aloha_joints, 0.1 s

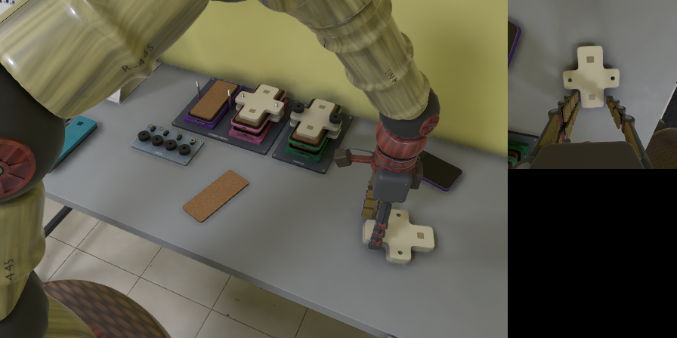R joints 23 24 33 87 0 37 43, 566 -227 32, 0 0 -100, -91 -41 0, 58. Torso joints 195. Base. Camera 23 -338 744, 56 39 -73, 56 -83 -2
[0.404, 0.413, 0.571, 1.519, 0.006, 0.639, 0.744, 0.44, 0.195, 0.000, 0.000, 0.000]

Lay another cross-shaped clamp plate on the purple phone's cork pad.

[0.404, 0.414, 0.571, 1.519, 0.006, 0.639, 0.744, 0.33, 0.195, 0.000, 0.000, 0.000]
